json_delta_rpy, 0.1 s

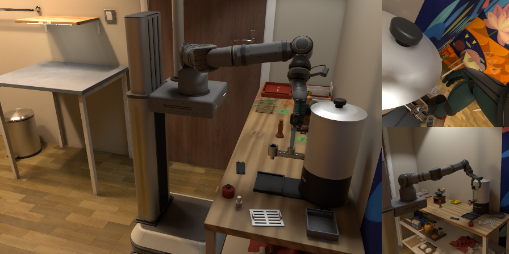R 503 -352 262, 0 0 -100, 2 -100 0, 58, tips 15 3 104, 21 73 105, 6 73 105. Base. Camera 485 -1323 661, -28 86 -42, 95 31 -1

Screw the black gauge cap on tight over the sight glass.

{"arm": {"position": {"x": 5.7, "y": 3.8, "z": -0.3}, "rotation": {"roll": 0.0, "pitch": 0.2, "yaw": 3.0}, "grip": 0.64, "thumb": {"thumb_x": -1.3, "thumb_y": -0.9, "thumb_z": 0.1}, "middle": {"middle_x": 0.0, "middle_y": -1.2, "middle_z": 0.4}}}
